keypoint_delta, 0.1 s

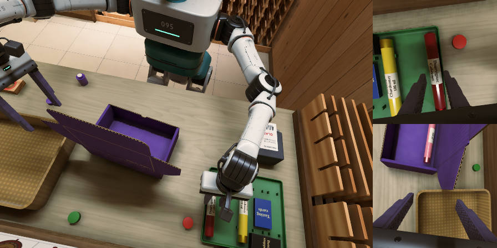R -377 513 292, 20 94 -26, -32 -19 -93, 95. L 142 655 77, -2 99 -14, -99 0 15, 38. Base. Camera 1555, 7 88 47, 100 -8 0

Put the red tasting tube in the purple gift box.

R500500500 L500513500500500500500500500 B500500500
